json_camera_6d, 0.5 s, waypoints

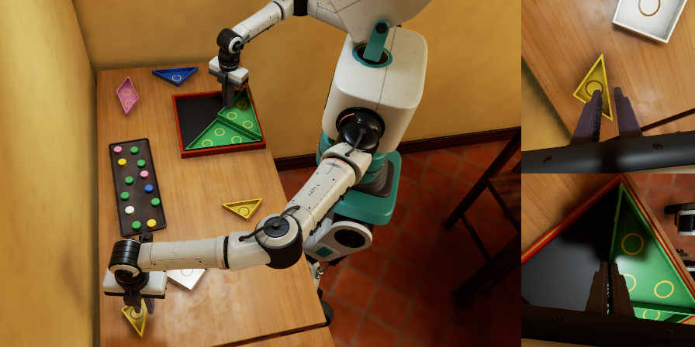R -116 -245 1509, -8 62 78, 85 45 -28, 3. L -283 327 1044, -8 62 78, 100 7 4, 20. Base. Camera 1096, 8 -61 -79
{"right": {"position": [-0.116, -0.245, 1.509], "rotation": [0.526, -0.640, 0.561, 0.847, 0.454, -0.276], "gripper": 0.003}, "left": {"position": [-0.283, 0.327, 1.044], "rotation": [0.032, -0.783, 0.621, 0.996, 0.074, 0.042], "gripper": 0.020}, "base": [0.000, 0.000, 0.000]}

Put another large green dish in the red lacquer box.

{"right": {"position": [-0.115, -0.234, 1.521], "rotation": [0.526, -0.639, 0.562, 0.847, 0.455, -0.276], "gripper": 0.000}, "left": {"position": [-0.283, 0.327, 1.044], "rotation": [0.032, -0.784, 0.620, 0.996, 0.074, 0.043], "gripper": 0.020}, "base": [-0.001, 0.000, 0.000]}
